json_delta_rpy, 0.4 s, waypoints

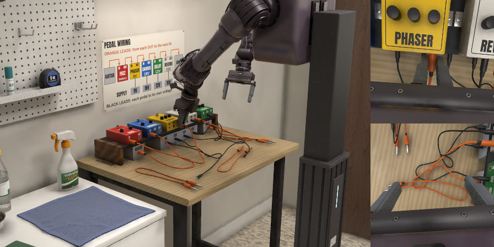R 442 -271 185, -10 46 -88, 98 21 0, 110. L 560 -29 98, 31 0 -95, 0 -100 0, 13. Base. Camera -834 1639 741, 61 -74 -28, -77 -64 1

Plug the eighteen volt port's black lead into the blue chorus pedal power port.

{"right": {"position": {"x": -0.2, "y": 0.0, "z": 0.0}}, "left": {"position": {"x": -2.5, "y": 0.0, "z": 5.3}, "rotation": {"roll": -0.1, "pitch": 0.1, "yaw": -0.2}, "grip": 0.25}}
